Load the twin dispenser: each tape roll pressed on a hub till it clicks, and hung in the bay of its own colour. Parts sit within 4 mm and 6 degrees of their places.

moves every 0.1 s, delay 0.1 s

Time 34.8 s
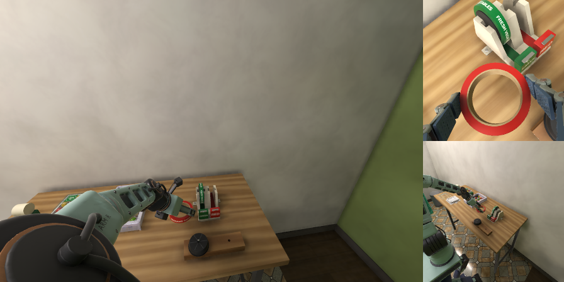C524 R471634368520582553593501463100e472531258

R526496463500519499500
R526503463500519499500
R524509466500517499500
R521512471500515499500
R516511479499512500500
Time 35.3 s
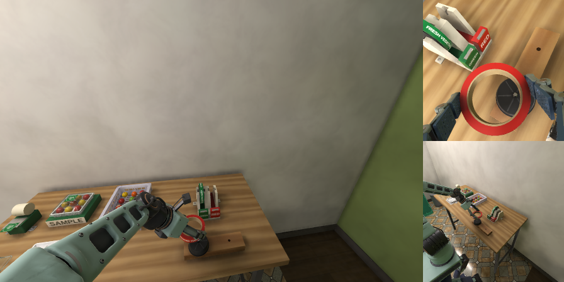C524 R486635347539582543574501432100e469536240

R510508485499508500500
R505504492500504500500
R502501497
hold
R500500500499500500500
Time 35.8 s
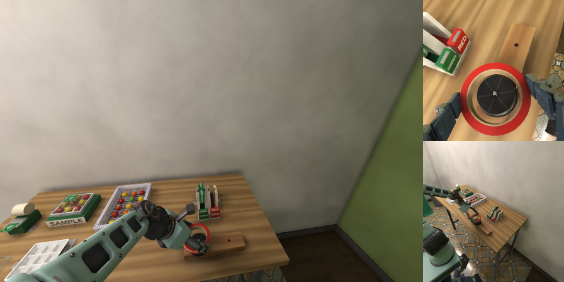C524 R489637342542582540568501427100e468537238

hold
hold
hold
hold
hold
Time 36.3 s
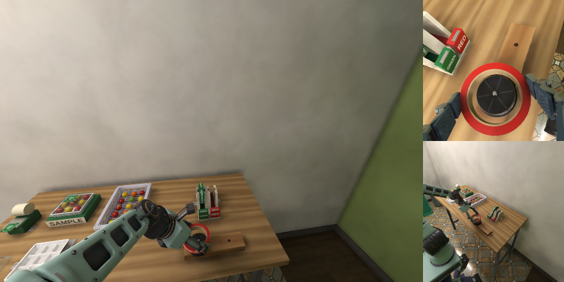C524 R489637342542582539568500427100e468537238

hold
hold
R501506503
R503513505501500499500
R503517505
